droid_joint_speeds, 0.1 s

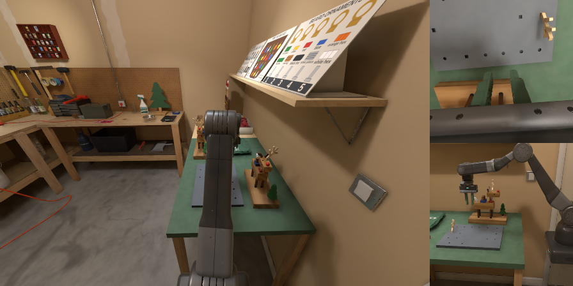R joints 6 48 49 1 83 85, 688 -121 207, -1 2 -100, 100 0 -1, 26. Torso joints 483. Base. Camera -76 -2 693, 88 -2 -47, -2 -100 0

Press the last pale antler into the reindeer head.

[-0.07, 0.46, -0.66, 0.42, 0.17, 0.10, 0.77, 0.000, 0.000, 0.000, 0.00]
